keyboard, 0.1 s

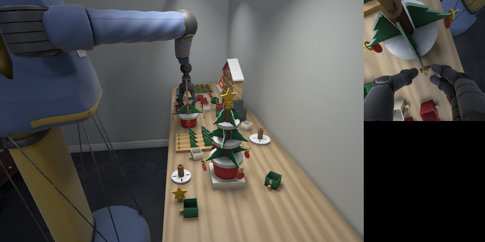R 6 522 1320, -2 99 -17, -92 5 38, 29, tips 0 -26 176, 15 25 179, -15 25 178. Base. Camera 611, -3 43 90, 100 6 0

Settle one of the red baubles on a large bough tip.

> r9 w1 z21 thumb 0 -1 0 index 0 1 0 middle 0 1 0
